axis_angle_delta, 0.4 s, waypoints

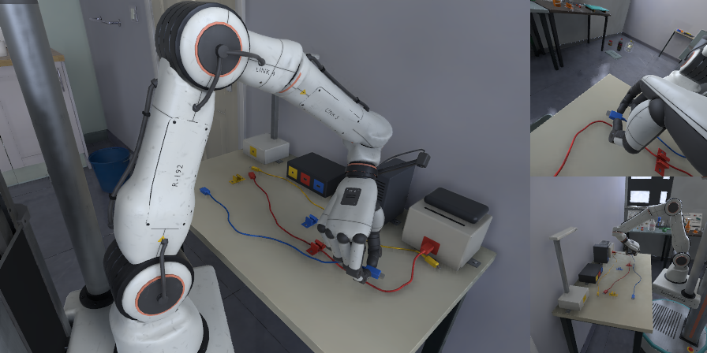R 471 -20 35, 17 -25 -95, -81 -59 1, 4, tips 25 48 154, 26 83 156, 9 64 89, -14 61 79, -31 59 72. Base. Camera 117 -435 530, 26 84 -48, 96 -29 2

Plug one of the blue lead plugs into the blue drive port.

position: 1.9 6.1 0.4; rotation: 0.00 -0.01 1.00 30.7; gripper: 0.0; thumb: 0.1 0.7 -0.2; index: 0.1 -0.6 -0.3; middle: 0.0 -0.1 0.0; ring: 0.0 0.0 0.0; little: 0.1 0.0 0.0
base: 0.0 0.0 0.0
